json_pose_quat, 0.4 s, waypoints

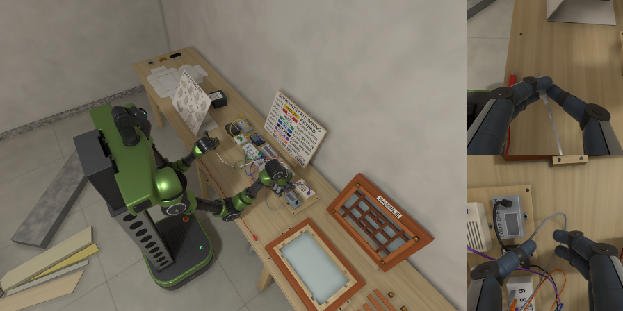R 612 -346 155, -3 -15 -99, -100 -4 3, 22, tips 0 -20 145, 12 18 146, -12 19 146. L 445 196 100, 1 59 -81, 100 -4 -1, 0, tips 0 9 144, 12 0 143, -12 -13 147. Base. Camera 20 -798 1360, 33 52 -79, 85 -53 0
{"right": {"position": [0.612, -0.346, 0.155], "rotation": [0.063, 0.719, -0.691, 0.042], "gripper": 0.022, "thumb": [0.000, -0.020, 0.145], "index": [0.012, 0.018, 0.146], "middle": [-0.012, 0.019, 0.146]}, "left": {"position": [0.445, 0.196, 0.100], "rotation": [0.220, -0.686, -0.658, -0.219], "gripper": 0.000, "thumb": [0.000, 0.009, 0.144], "index": [0.012, 0.000, 0.143], "middle": [-0.012, -0.013, 0.147]}, "base": [0.000, 0.000, 0.000]}

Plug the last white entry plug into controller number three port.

{"right": {"position": [0.572, -0.365, 0.158], "rotation": [0.224, 0.667, -0.706, 0.079], "gripper": 0.021}, "left": {"position": [0.473, 0.173, 0.153], "rotation": [0.051, -0.732, -0.636, -0.239], "thumb": [0.000, 0.004, 0.142], "index": [0.012, 0.001, 0.143], "middle": [-0.012, 0.002, 0.140]}}
